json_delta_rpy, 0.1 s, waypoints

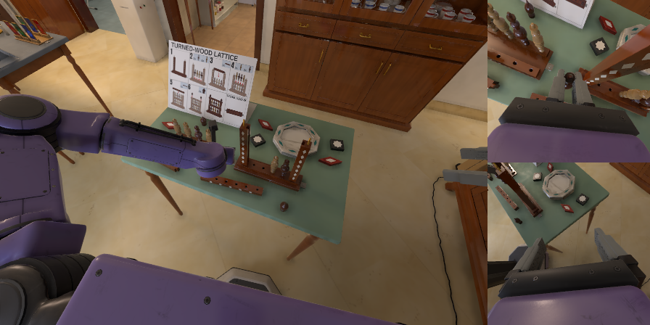R 495 -452 286, 45 54 -71, 76 -65 0, 94. L 531 168 130, 69 5 -72, 7 -100 0, 19. Base. Camera 120 14 696, 55 11 -83, 20 -98 0

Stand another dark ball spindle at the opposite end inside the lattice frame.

{"right": {"position": {"x": -0.2, "y": 0.3, "z": 0.5}, "rotation": {"roll": 0.7, "pitch": -0.5, "yaw": 0.1}}, "left": {"position": {"x": -12.4, "y": -102.9, "z": 0.3}, "rotation": {"roll": -0.3, "pitch": 0.0, "yaw": 2.7}, "grip": 0.00}, "base": {"forward": -0.3, "left": 0.0, "turn_left": 0.0}}
